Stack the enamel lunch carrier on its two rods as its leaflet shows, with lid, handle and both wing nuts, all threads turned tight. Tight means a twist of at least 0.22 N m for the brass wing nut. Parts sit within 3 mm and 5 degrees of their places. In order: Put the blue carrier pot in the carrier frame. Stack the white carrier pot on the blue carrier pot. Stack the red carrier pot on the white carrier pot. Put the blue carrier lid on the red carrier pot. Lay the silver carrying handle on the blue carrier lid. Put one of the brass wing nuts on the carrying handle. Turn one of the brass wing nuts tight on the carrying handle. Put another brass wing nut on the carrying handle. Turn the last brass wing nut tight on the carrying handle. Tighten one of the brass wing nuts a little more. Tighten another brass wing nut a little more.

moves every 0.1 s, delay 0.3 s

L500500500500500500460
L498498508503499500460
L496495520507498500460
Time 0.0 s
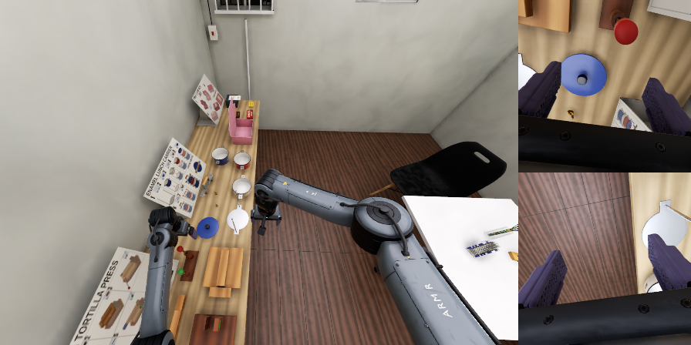C553 R505685320500600500400500504094e560588281 L413700310500600500400500505094e431652221 E502553

L494491534511497501500
L491489546515496502460
L489487551517495502471
L490487550518495501500
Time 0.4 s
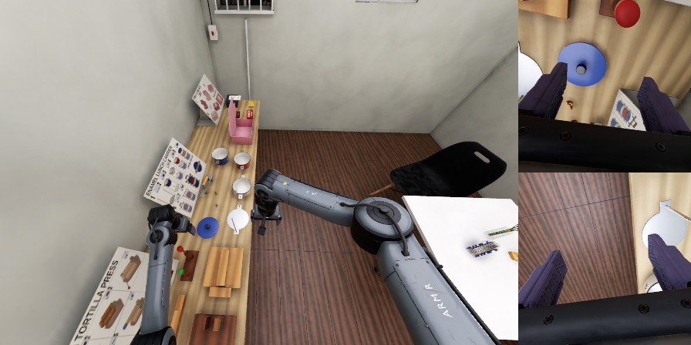C553 R505685320500600500400500504094e560588281 L412699316500600507400500503074e431652223 E502553

L492489541515496501500
L494492528510497501500
L496495516506499501500
L498498506
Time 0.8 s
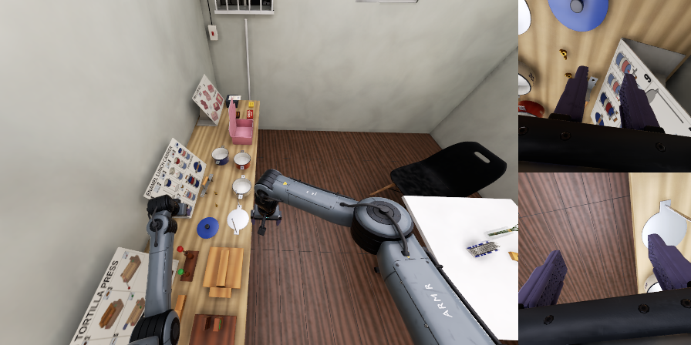C553 R505685320500600500400500504094e561588281 L408693337497595531400498495038e432649232 E502553

L500500501501500500500
hold
hold
B500501497
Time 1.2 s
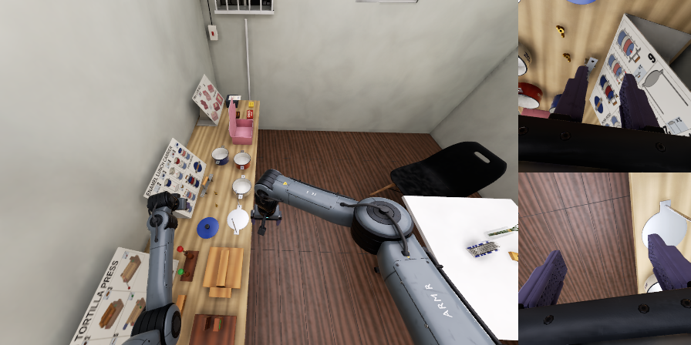C553 R505685320500600500400500504094e560588281 L406692343495592538400498494038e432648235 E502553

B499504491
B498509482
B497514472
B497518463
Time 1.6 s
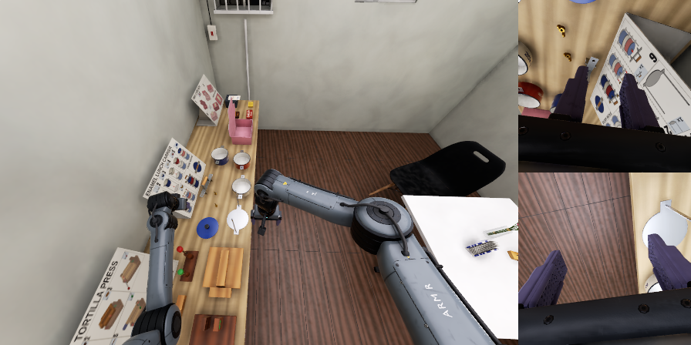C553 R505685320500600500400500504094e560588281 L406692343496592538400498494038e432648235 E502553

B496522456
B495525448
B495528441
B495532435
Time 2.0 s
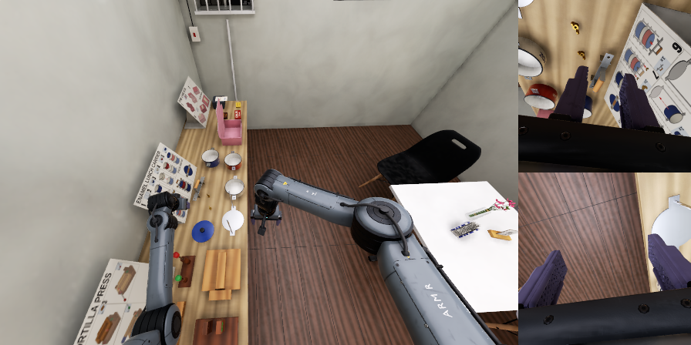C553 R505685320500600500400500504094e560588283 L406692343495592538400498493038e433648234 E502553

B495535430
B494536427
B494537423
B494538421
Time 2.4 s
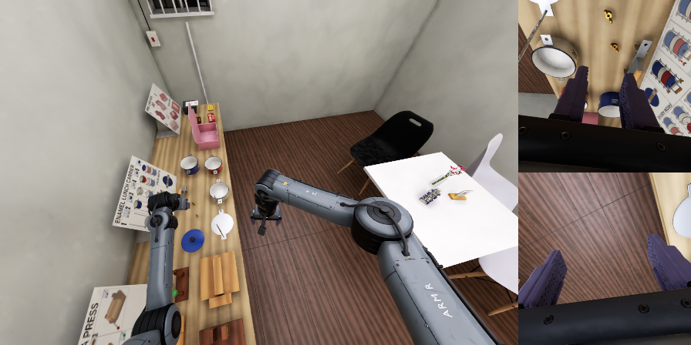C553 R505685320500600500400500504094e560588283 L406692343495592538400498493038e433648234 E502553

B494539420
B494539420
B494539421
B495537424
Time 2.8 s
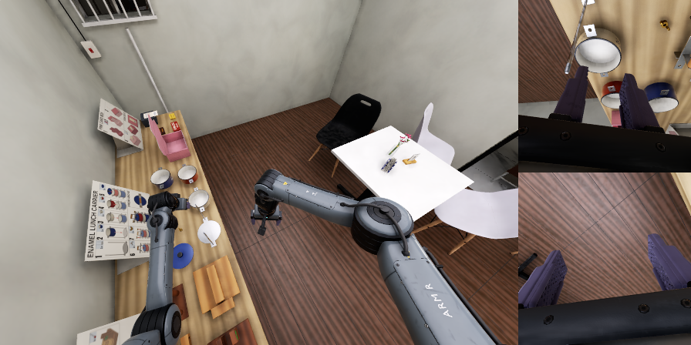C553 R505685320500600500400500504094e560588284 L406692343495592538400498493038e433648234 E502553

B495535427
B495533431
B494531437
B495528443
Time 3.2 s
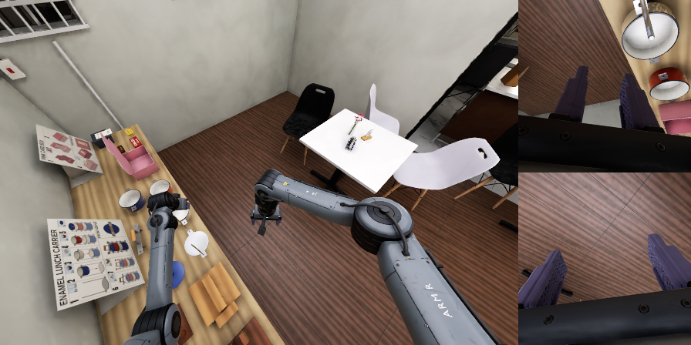C553 R505685320500600500400500504094e560588284 L406692343495592538400498493038e433648234 E502553

B496524450
B496520458
B497517466
B497513474
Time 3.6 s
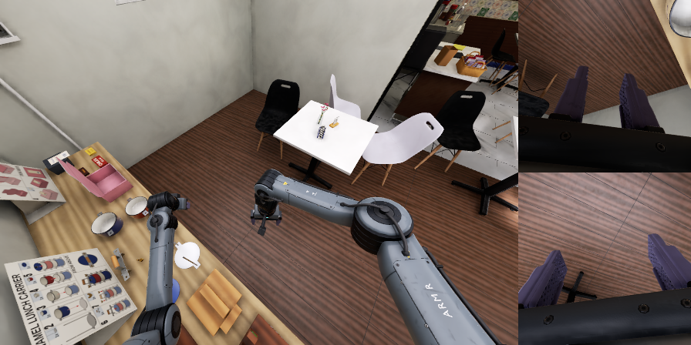C553 R505685320500600500400500504094e560588283 L406692343495592538400498493038e433648234 E502553

B498508483
hold
hold
hold
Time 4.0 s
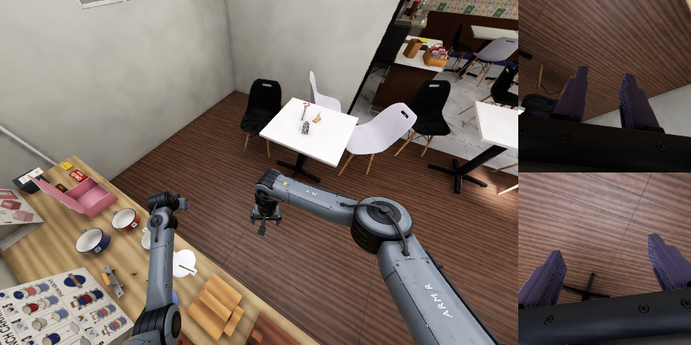C553 R505685320500600500400500504094e561588281 L406692343495592538400498493038e432648235 E502553

hold
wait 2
R500503500e500503500 L500503500e500503500
R500510500e500510500 L500510500e500510500
R500518500e500518500 L500518500e500517500
